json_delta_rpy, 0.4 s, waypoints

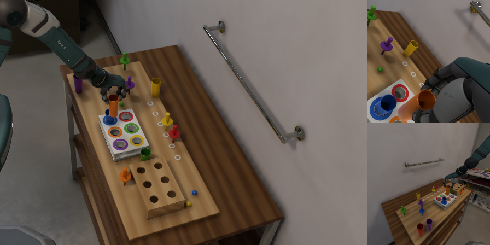R 471 276 1010, 1 1 -100, 85 53 1, 30, tips 15 23 125, 24 68 125, 6 69 125. Base. Camera 488 -1052 2302, 13 68 -72, 99 -7 10

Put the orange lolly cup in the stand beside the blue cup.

{"arm": {"position": {"x": 8.7, "y": -27.0, "z": -51.1}, "rotation": {"roll": -0.2, "pitch": 0.5, "yaw": -2.8}, "grip": 0.16, "thumb": {"thumb_x": 1.0, "thumb_y": 10.5, "thumb_z": -2.0}, "index": {"index_x": -0.9, "index_y": -5.8, "index_z": -1.2}, "middle": {"middle_x": 0.0, "middle_y": -3.6, "middle_z": -1.3}}}
